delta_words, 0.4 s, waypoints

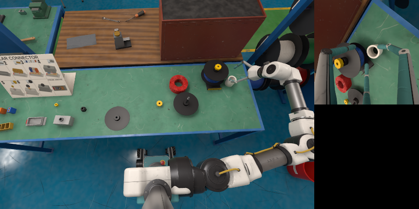R 518 872 546, -18 87 47, 18 49 -85, 80, tips 0 -46 199, 40 23 200, -40 23 199. Base. Camera 985, -1 93 36, 100 1 0

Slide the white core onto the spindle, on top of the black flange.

R right 1 down 76 near 2 tipnear 3 tipright 1 open 1t500500500i500501500m500500500 B500500500
